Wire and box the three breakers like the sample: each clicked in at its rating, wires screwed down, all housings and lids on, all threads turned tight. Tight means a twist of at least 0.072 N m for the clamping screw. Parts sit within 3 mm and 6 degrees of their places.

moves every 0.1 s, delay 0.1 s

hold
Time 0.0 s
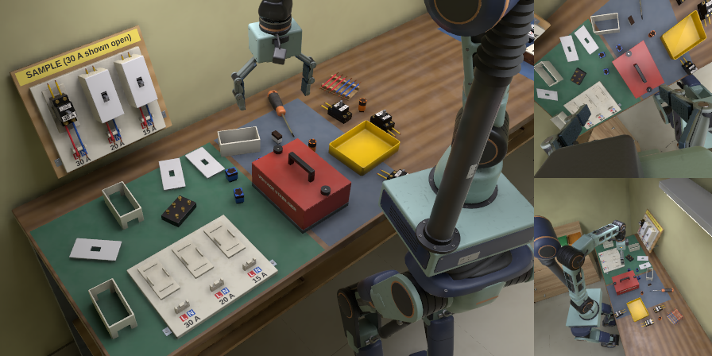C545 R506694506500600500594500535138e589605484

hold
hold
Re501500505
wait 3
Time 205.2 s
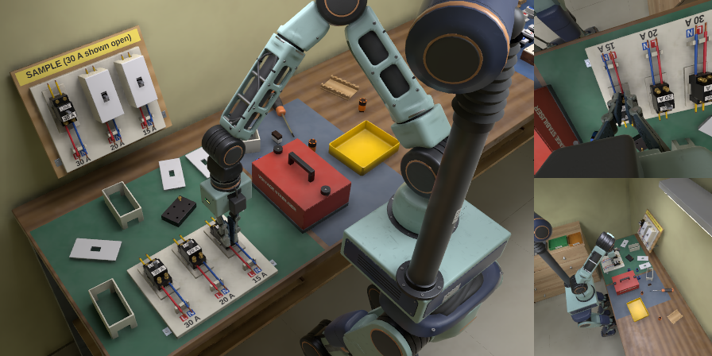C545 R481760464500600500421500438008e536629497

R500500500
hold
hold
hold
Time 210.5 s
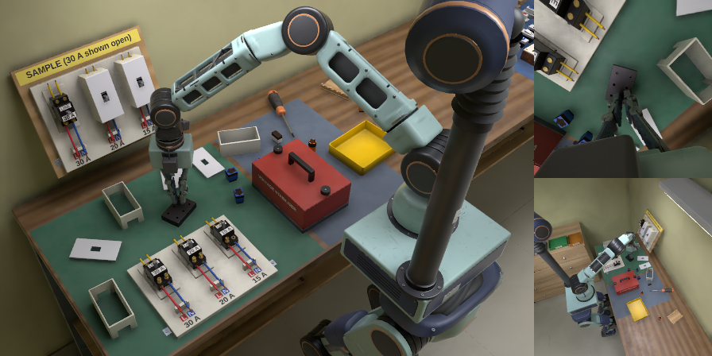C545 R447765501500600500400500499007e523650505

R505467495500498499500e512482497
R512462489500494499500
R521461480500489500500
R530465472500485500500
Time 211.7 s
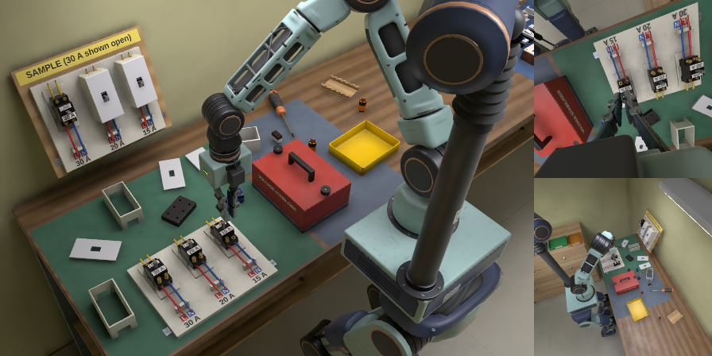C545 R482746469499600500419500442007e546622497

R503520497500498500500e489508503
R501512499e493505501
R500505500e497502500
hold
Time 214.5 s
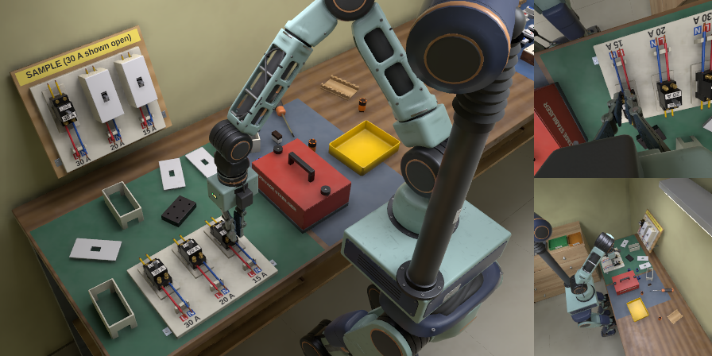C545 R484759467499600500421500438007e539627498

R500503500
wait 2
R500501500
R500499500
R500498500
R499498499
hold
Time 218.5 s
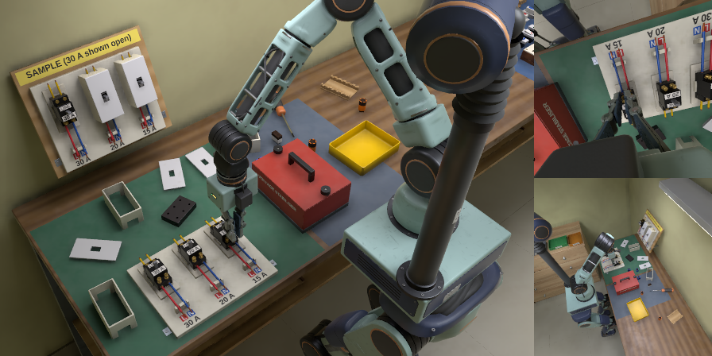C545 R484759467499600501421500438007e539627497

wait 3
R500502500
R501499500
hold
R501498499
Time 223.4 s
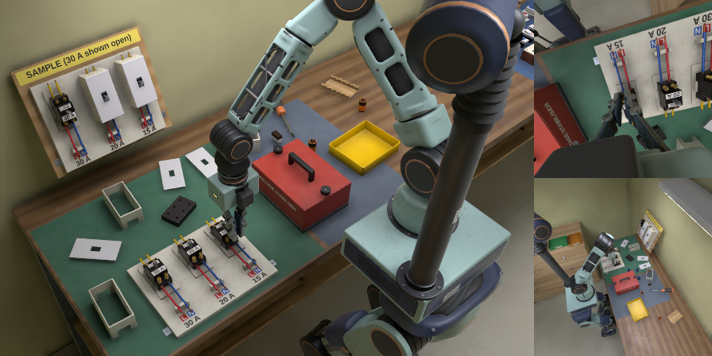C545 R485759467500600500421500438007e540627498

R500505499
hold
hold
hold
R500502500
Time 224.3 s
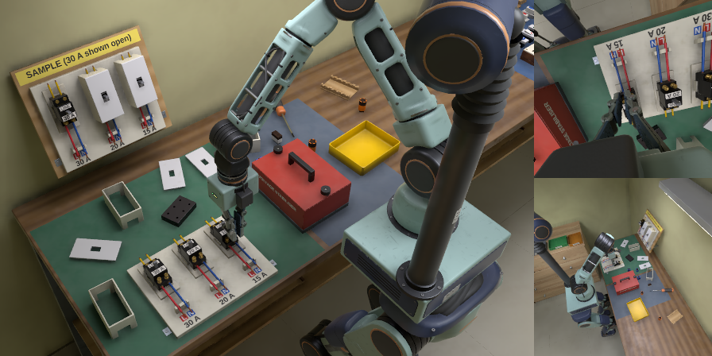C545 R484758467500600500421500438007e540627498

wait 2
R500501500
R500502500
R500503500
R500504500
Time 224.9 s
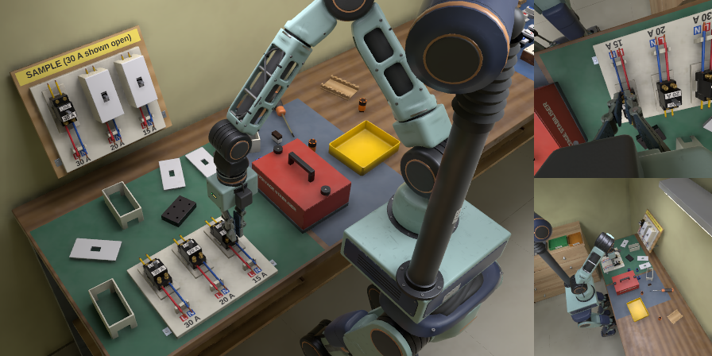C545 R484759467500600500421500438007e539627498

hold
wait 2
R500502500
R500499500
hold
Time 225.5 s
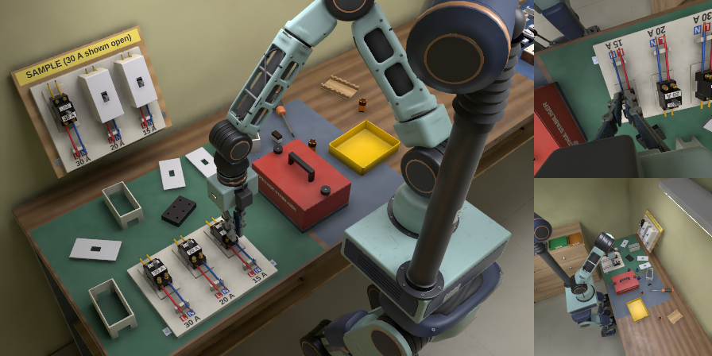C545 R484759467500600500421500438007e540627498

R501499499
hold
hold
hold
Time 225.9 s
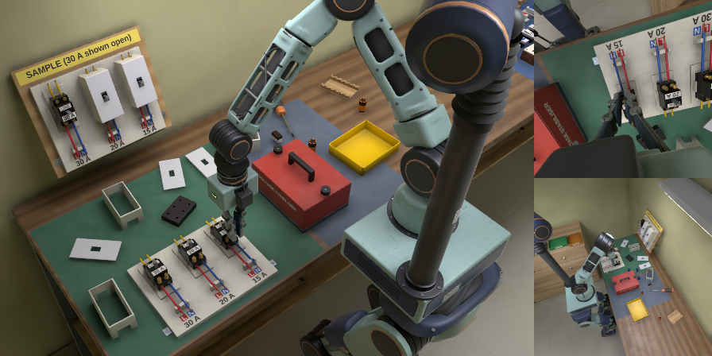C545 R484758467500600500421500438007e540627497

hold
R499499499
hold
R500500500
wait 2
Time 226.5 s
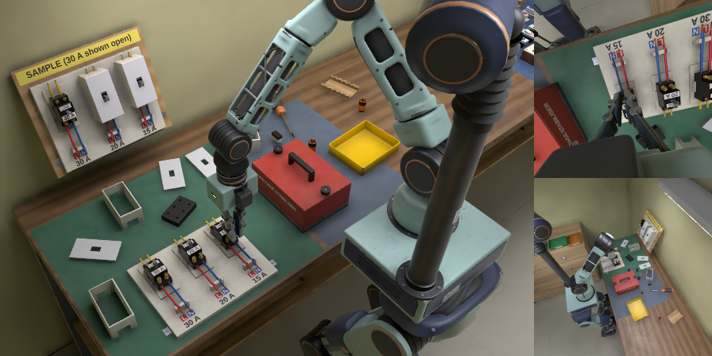C545 R484758467500600500421500438007e540627497

hold
R500501500
R500503500
R500504500
R500504499
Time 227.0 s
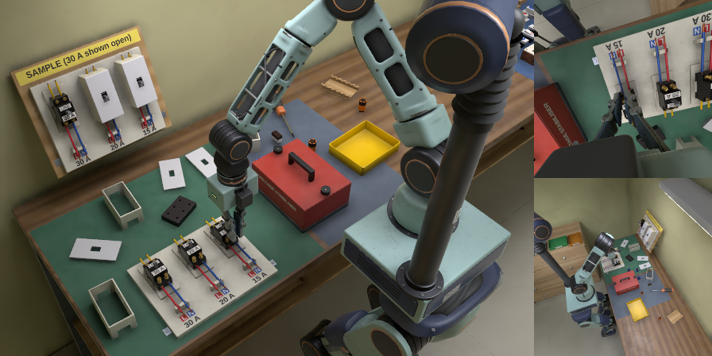C545 R484759467500600500421500438007e539627497

hold
R500505500
hold
hold
R500502500
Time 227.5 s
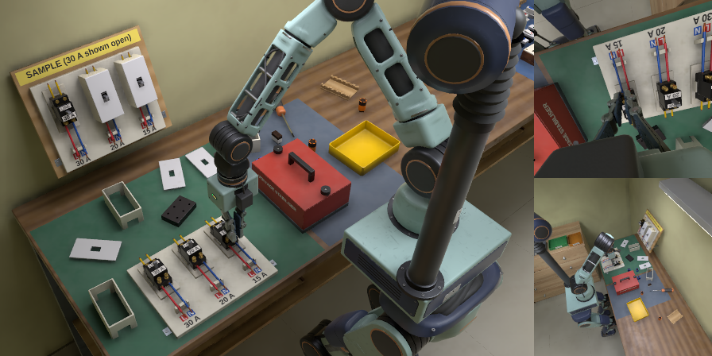C545 R484759467499600501421500438007e539627497

R500499500
hold
R501499500
hold
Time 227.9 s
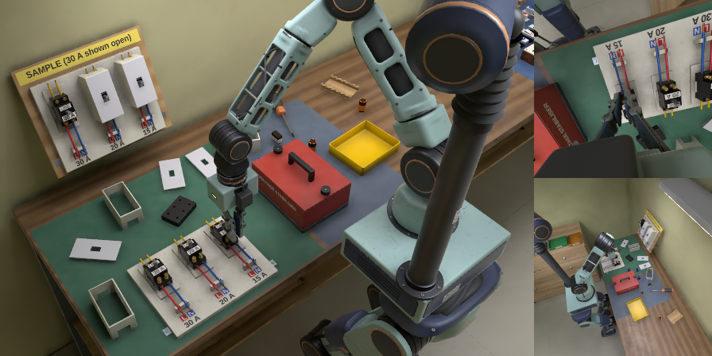C545 R484758467500600500421500438007e540627497

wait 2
R500501500
R500502500
R500503500
R500504500
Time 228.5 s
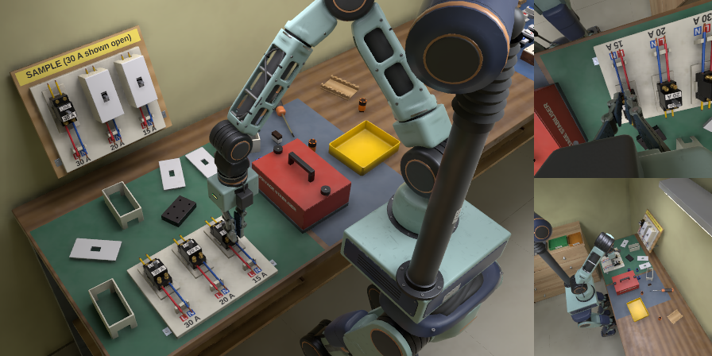C545 R484759467500600500421500438007e539627497

hold
hold
hold
R500501500
R500499500
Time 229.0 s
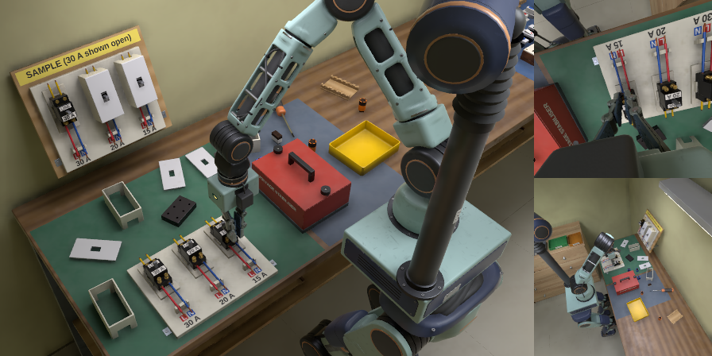C545 R484759467499600500421500438007e539627497

R500498501
R500499502
R499500502
hold
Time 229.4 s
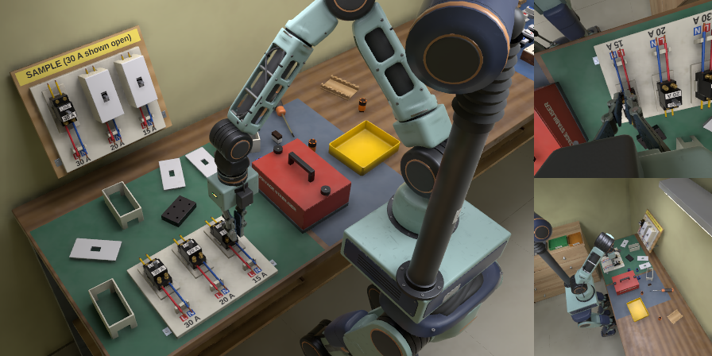C545 R484758467500600500421500438007e540627498

hold
hold
R500501500
R500502500
R500504500
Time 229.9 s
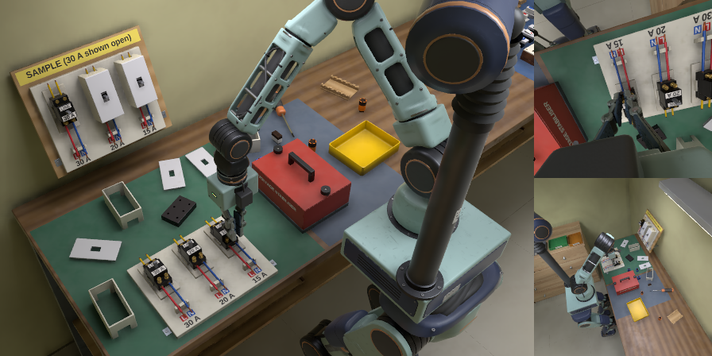C545 R484759467500600500421500438007e540627498

R500504500
R500505500
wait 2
R500502500
R500499500
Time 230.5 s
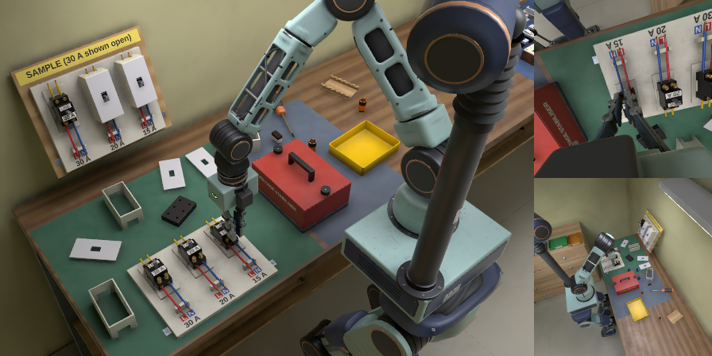C545 R484759467499600500421500438007e539627497

R500498499
R499499498
hold
hold
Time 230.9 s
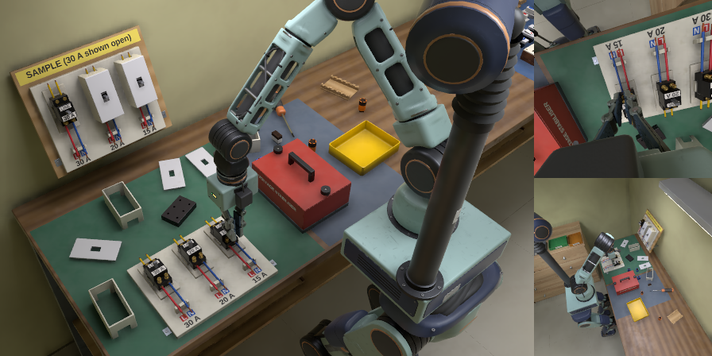C545 R484758467500600500421500438007e540627497

hold
R500501500
R500502500
R500503500
R500504500
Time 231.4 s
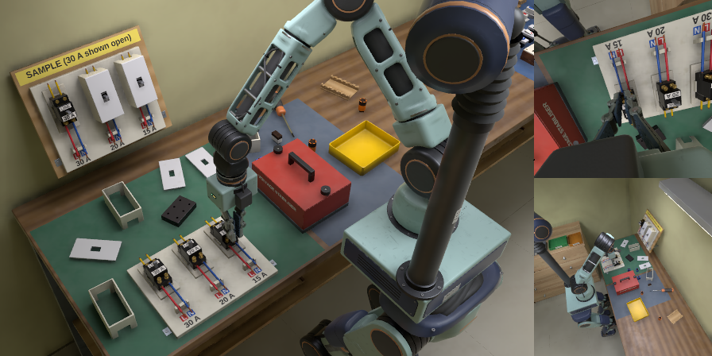C545 R484759467500600500421500438007e539627497

hold
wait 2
R500501500
R500499500
R501499501
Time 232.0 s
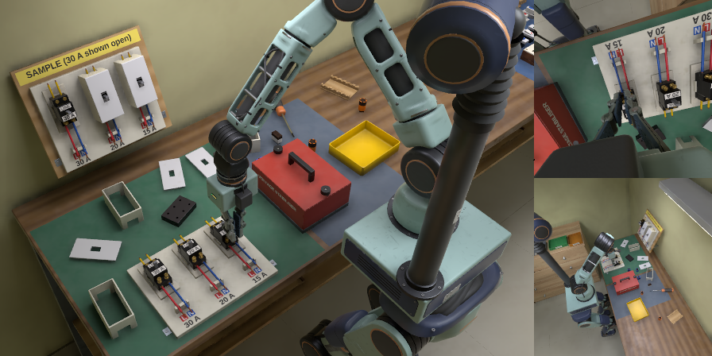C545 R484759467500600500421500438007e539627497

R502499501
hold
hold
hold
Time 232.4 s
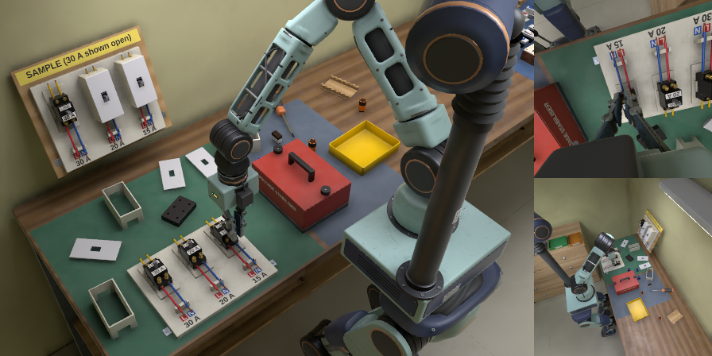C545 R485758467500600500421500438007e540627497

R500499501
hold
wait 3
R500502500
R500504500
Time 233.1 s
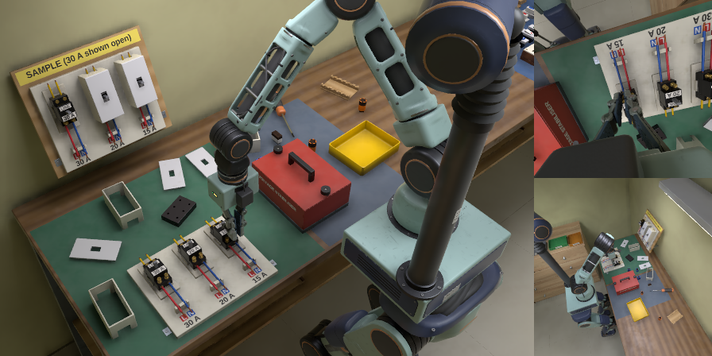C545 R485758467500600500421500438007e540627497

R500504500
R500505500
hold
hold
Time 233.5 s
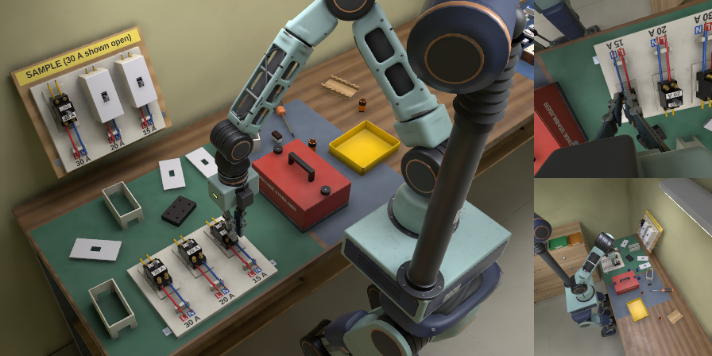C545 R485759467499600501421500438007e539627497

hold
R500502500
R500499500
R500498498
R499499497
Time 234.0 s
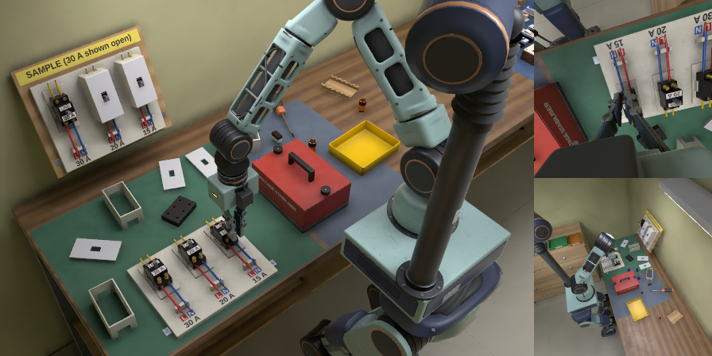C545 R485758467500600500421500438007e540627497

hold
R499500499
hold
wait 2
R501498500
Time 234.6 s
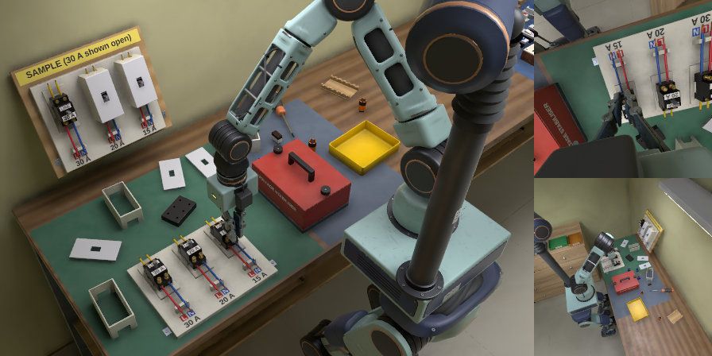C545 R484758466500600500421500438007e539627497

R501497499
R502495497
R504495495
R504495495
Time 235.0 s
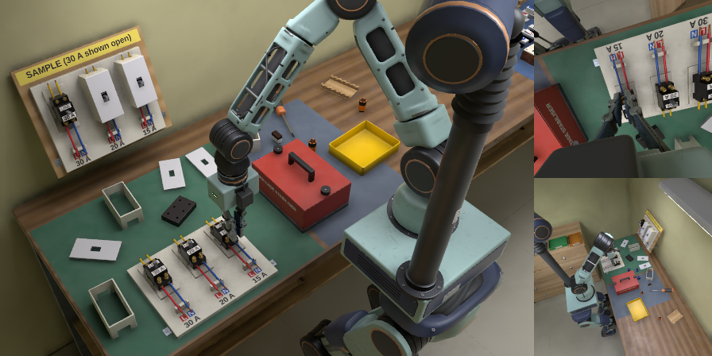C545 R485756465499600500421500438007e541625496

R503497496
hold
R501500500
hold
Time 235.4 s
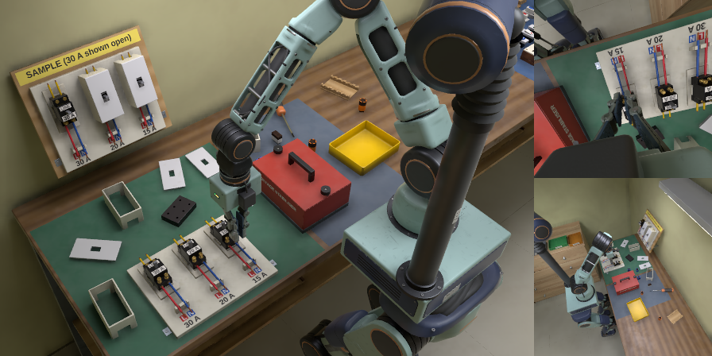C545 R486756464500600500421500438007e541625495

hold
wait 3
R500501502497500503500
R501502504494500507500
R502504507492500510500
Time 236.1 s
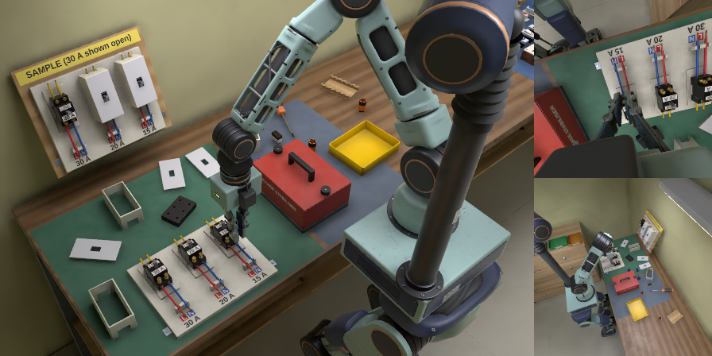C545 R486756464498600499421498438007e542624496

R501505508492500510500
R500505506495500506500
R500504503498500502500
hold
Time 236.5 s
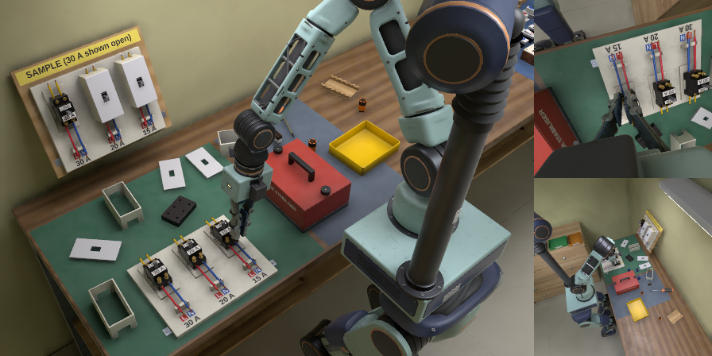C545 R486758468485598488423481439007e550624502

hold
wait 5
R500501500
R500503500
R500504500
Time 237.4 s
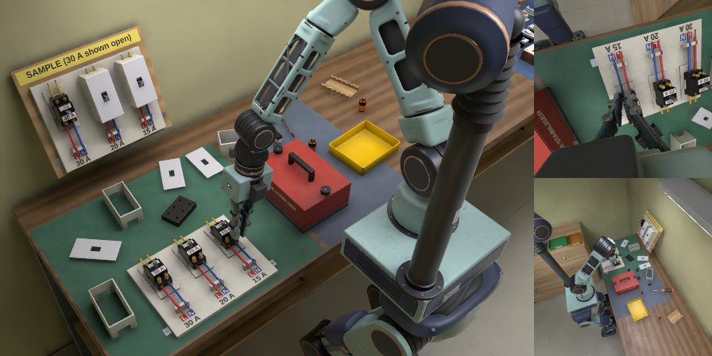C545 R486758468485598488423481439007e549625502

R500503500
hold
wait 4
R500501500
R500498500
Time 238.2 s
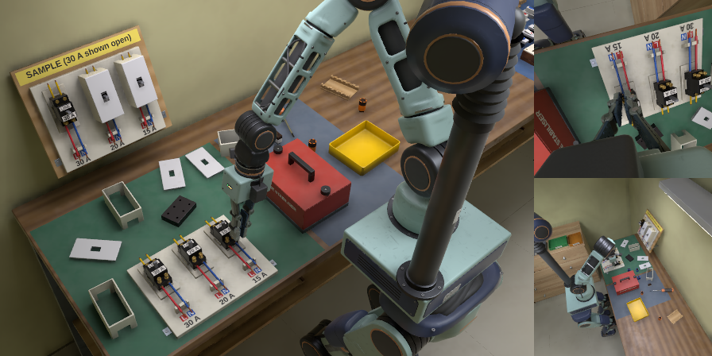C545 R486759468485598488423481439007e549624502

R498498500
R495499500
R496500500
hold
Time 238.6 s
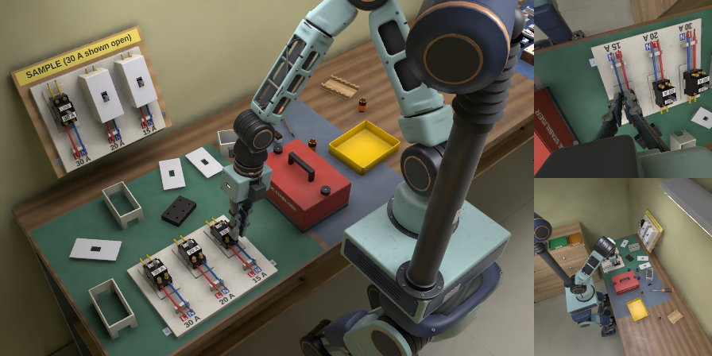C545 R486758468485598488423481439007e549625502

R500500500500500501500
hold
R500500500
hold
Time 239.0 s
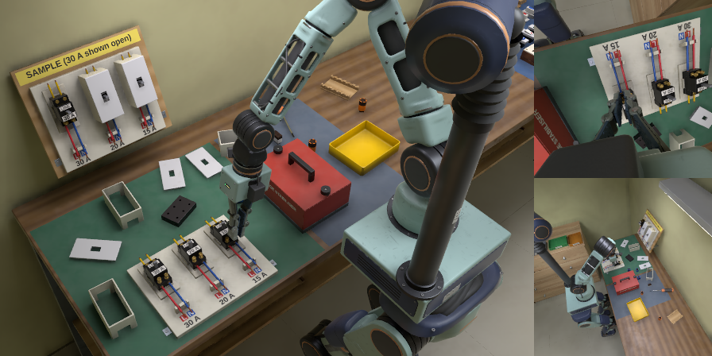C545 R485758468485598488423481439007e549625502

hold
R500501500
R500503500
R500503500
R500503500
hold
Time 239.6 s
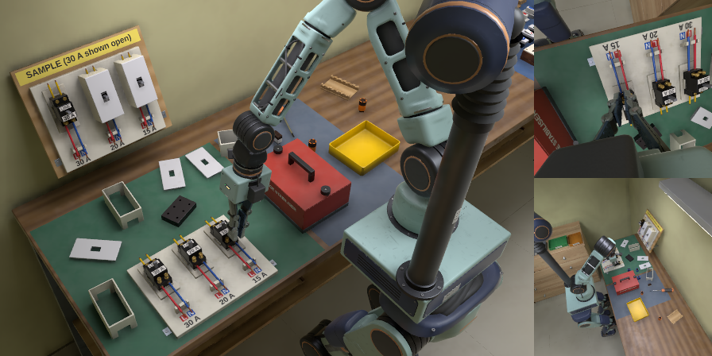C545 R485759468485598488423481439007e548625502

hold
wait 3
R500500500500500500510
R500500500500500500508
hold
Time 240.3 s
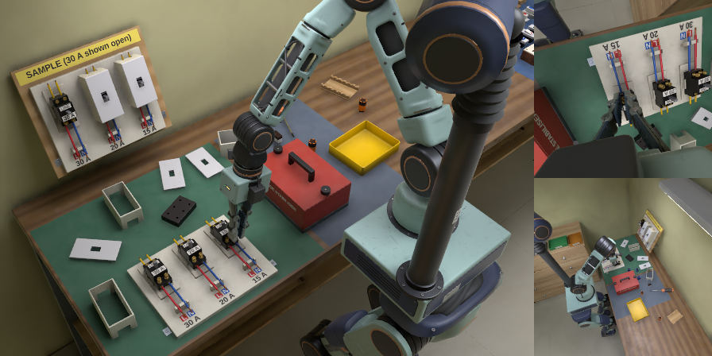C545 R485760468485598488423481439011e548625502

hold
hold
hold
R500497501
R501493501
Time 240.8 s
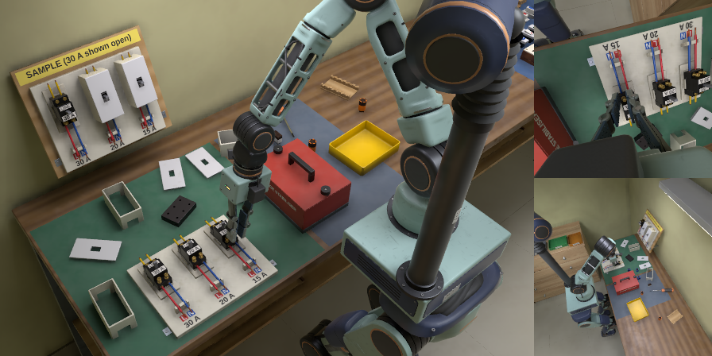C545 R485759468485598488423481439015e548625502

R502485501
R502476502500501500504
R502469506500504499500
R503466511500509499514
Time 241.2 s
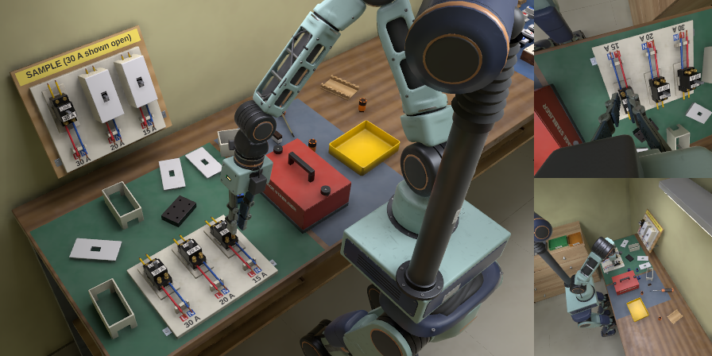C545 R486749469485598489421481442020e556621502

R504468520500517499500
R505472528499524498520
R505478536499531498500
R507483540499535497518
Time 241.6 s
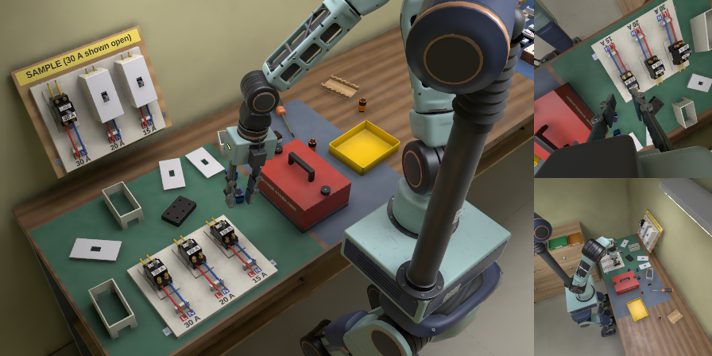C545 R488737481484598494406483471046e568614496

R507486542499537497500
R507489542499537498505
R507494541499536498500
R508497541499536498500
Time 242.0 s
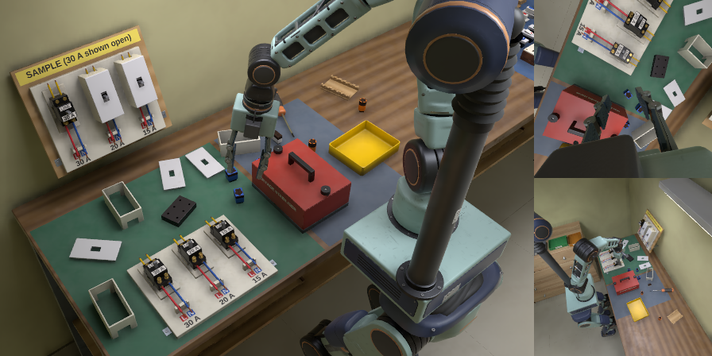C545 R491732498485599500404486526056e571610490

R507499542499537498500
R507500541499537499500
R507500541498537499500
R507500541498536499500e497505510
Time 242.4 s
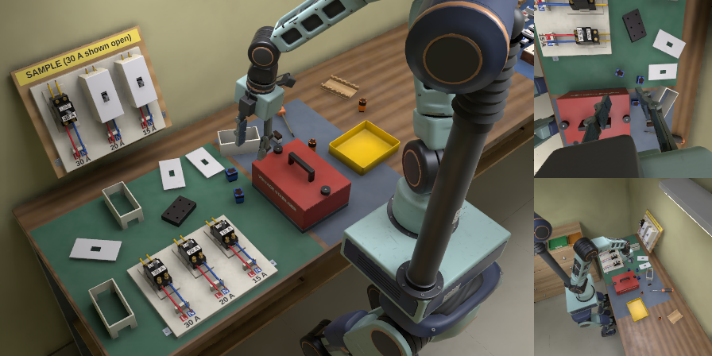C545 R494732514488599504428489568056e570611490

R507500542498536500500e497506511
R508501541499536500500e496506510
R507500541499536500500e495506510
R507500541498536501500
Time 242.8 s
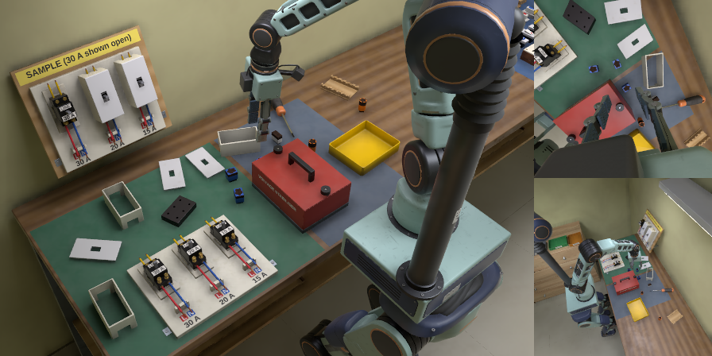C545 R497732535492599506481492598056e568614496

R507500541499536501500
R508501541499537501500
R507501541499537502500
R507501541499536502500
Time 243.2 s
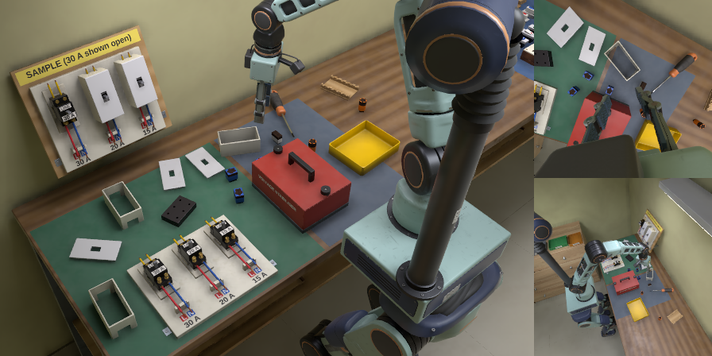C545 R501732553493600507536496593056e565618502

R507500540500536502500
R507500541500536502500
R507501541500535502500
R507502543501534502500
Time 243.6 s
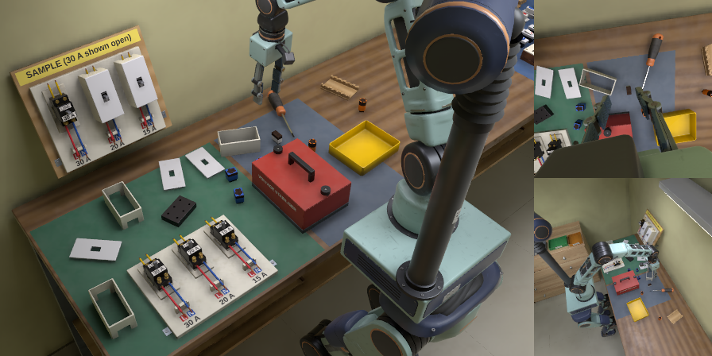C545 R503732568495599509574498567056e562621506

R508506547501528502500
R508511550501521502500
R510518553501513501500
R509523551501506500500
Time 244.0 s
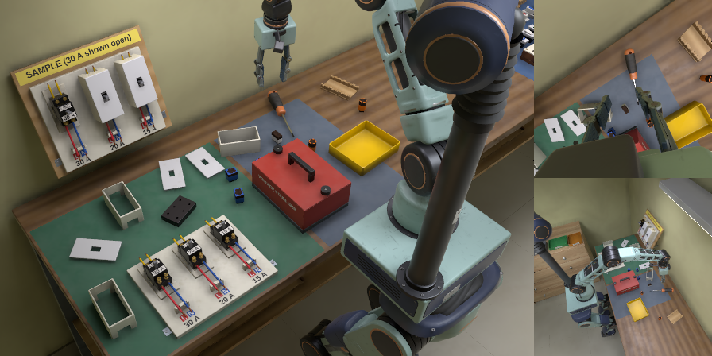C545 R507736589496599511594500534056e558631515

R507528543
R505532531
R503531517
R501528507
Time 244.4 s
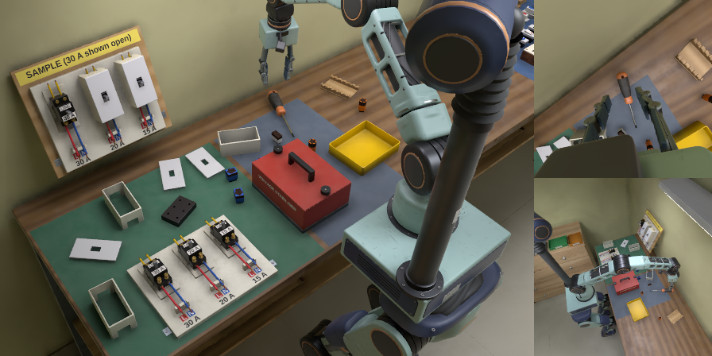C545 R510748605497599511595500530056e555647527

R499520502
R499513500
R500505499
R500502499
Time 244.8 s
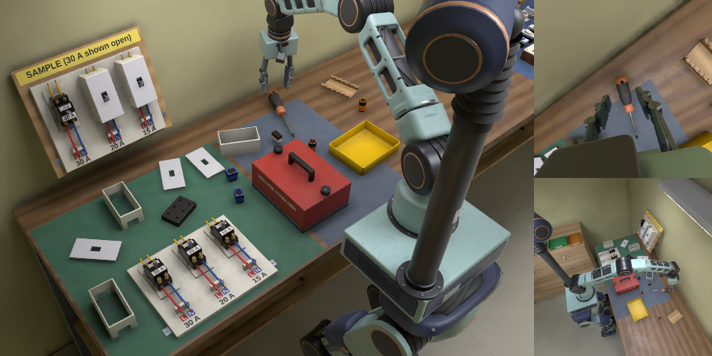C545 R510756606496599511595500531056e554652529

hold
hold
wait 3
R501505500
R501512499500501500500
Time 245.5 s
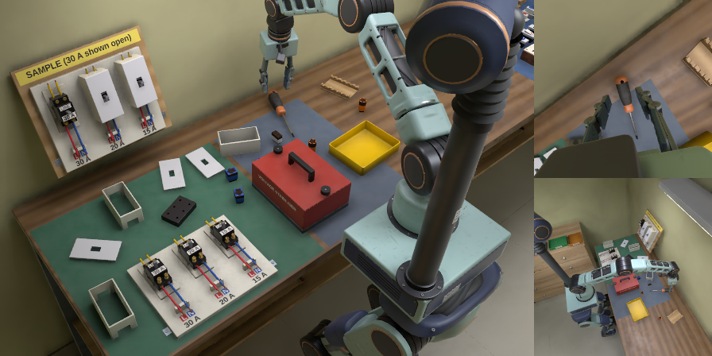C545 R510757606496599512595500531056e554652530

R501521499
R500525500
R500522500
R501516500
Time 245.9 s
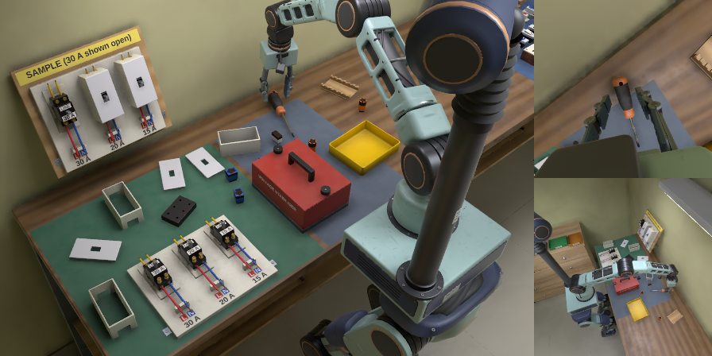C545 R510765606497599511595500530056e554656531

R500510500
R500506500
R500503500
hold
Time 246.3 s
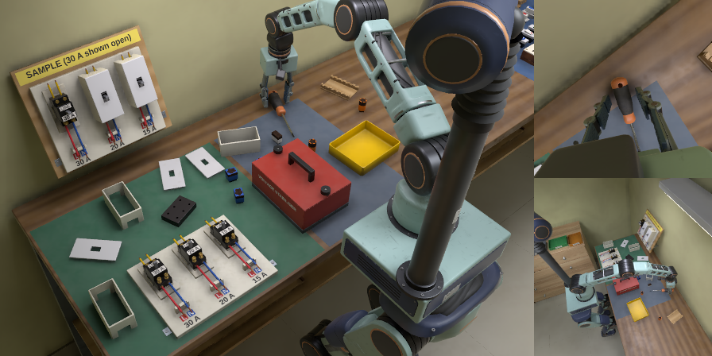C545 R510769606497599511595500530056e553659532

R500500500500500500460
R500500500500500500460
R500500500500500500460
R500500500500500500460
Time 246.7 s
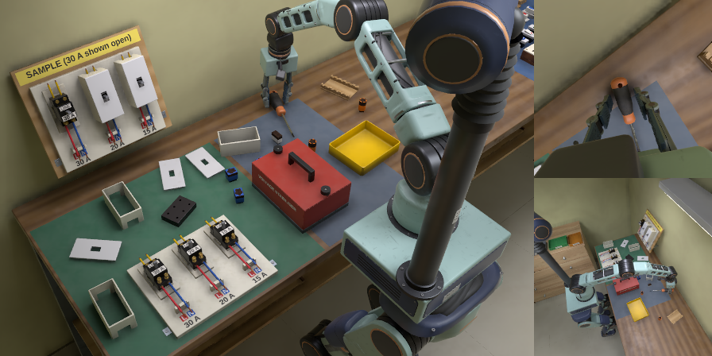C545 R510770606497599512595500530044e553659532

R500500500500500500462
hold
hold
hold
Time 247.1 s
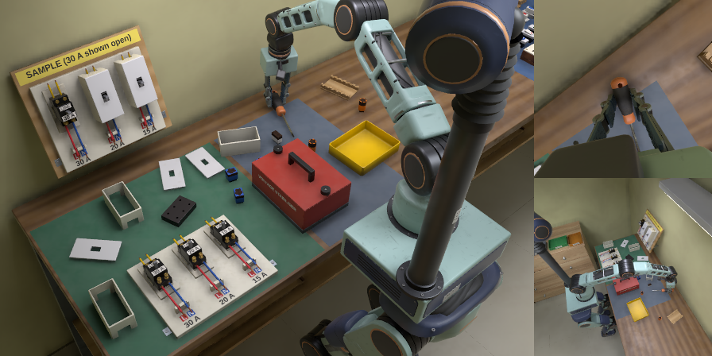C545 R510770606497599512595500530032e553659532

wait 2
R500497500
R500492500e505496500
R500483500
R500475500
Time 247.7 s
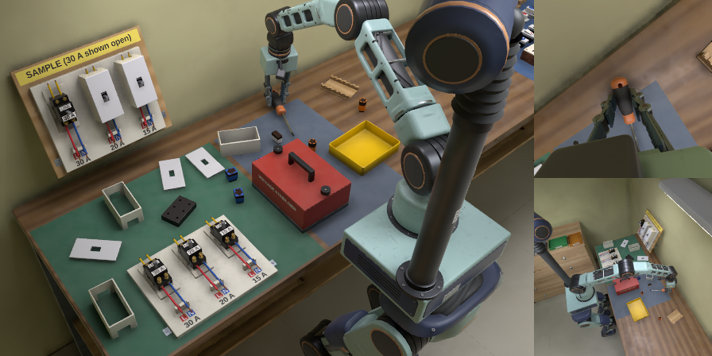C545 R510767606497599512595500530032e554657532

R500464500
R499456499
R496452493
R491454485
